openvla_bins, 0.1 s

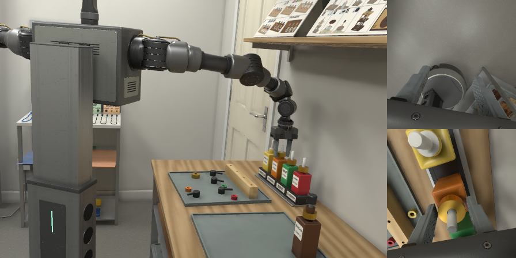R 396 110 1638, -7 97 22, 98 3 19, 46. L -763 -119 1902, -7 97 23, 88 -5 47, 68. Base. Camera 598, 7 -97 -22

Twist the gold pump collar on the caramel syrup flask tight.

128 128 128 128 127 128 14 128 128 128 128 128 128 157 128 128 128
